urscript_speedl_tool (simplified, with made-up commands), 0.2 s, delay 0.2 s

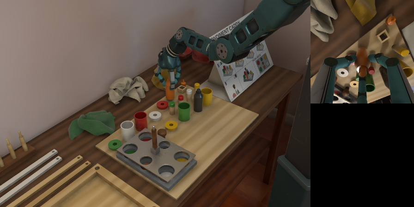R 26 788 1230, 0 100 0, 94 0 -33, 34, tips 0 -25 151, 22 13 152, -21 12 151. Base. Camera 887, -3 59 81, 100 5 0

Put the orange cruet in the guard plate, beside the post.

speedl(in_tool([-0.225, -0.032, -0.077, 0.00, 0.00, 0.00]), a=5)
rq_move(223)
set_thumb([0.000, 0.025, -0.015])
set_index([-0.030, -0.015, -0.025])
set_middle([0.030, -0.015, -0.025])
set_base([0.000, 0.000, 0.00])
